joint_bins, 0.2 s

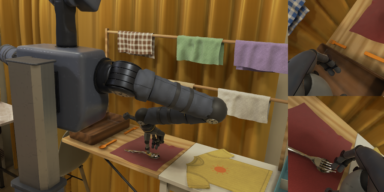R joints 59 56 -105 134 10 -78 100, 382 -191 76, 1 0 -100, 100 -10 1, 40, tips 15 20 124, 23 74 125, 6 76 125, -10 40 66, -22 39 59. L joints 93 67 -119 127 47 -39 47, 446 210 156, 0 0 -100, -84 54 0, 44, tips 15 -16 124, 24 -74 125, 6 -78 125, -10 -40 66, -21 -39 60. Torso joints 772. Base. Camera -715 -689 680, 86 43 -28, 46 -89 4

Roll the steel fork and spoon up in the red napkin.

126 132 127 129 125 129 129 96 128 126 128 128 128 128 128 129 128 128 128 128 128 128 128 110 111 140 138 96 101 175 95 128 129 128 128 128 128 128 128 128 128 128 128 128 128 128 128 128 128 128
